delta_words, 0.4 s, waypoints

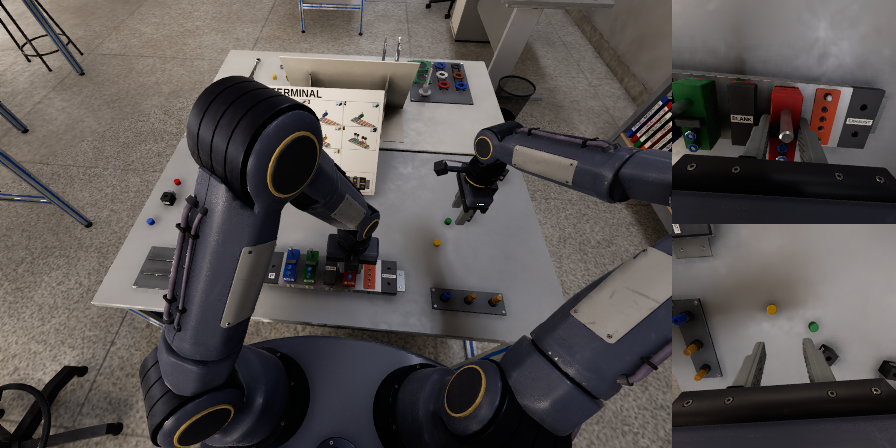R 307 605 431, 0 100 0, 7 0 100, 43. L 35 679 313, -1 100 0, 100 1 -9, 30. Base. Head 6 57. Camera 737, 0 84 55, 100 0 0

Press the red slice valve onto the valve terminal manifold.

R right 0 L right 1 down 8 tipaway 0 close 29
